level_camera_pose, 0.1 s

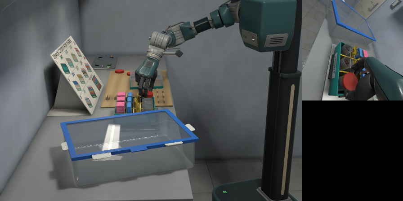R -25 546 1660, -12 99 6, -43 0 -90, 43, tips 15 16 124, 24 74 125, 6 74 125, -10 43 56, -22 42 51. Base. Camera 644, -1 33 94, 100 2 0
R494637665488599506457500410043t500500500i500500500m500500500r500500500l500500500 B500500500

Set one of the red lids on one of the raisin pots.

R493637665498600501457500410029t501520496i499490498m501491497
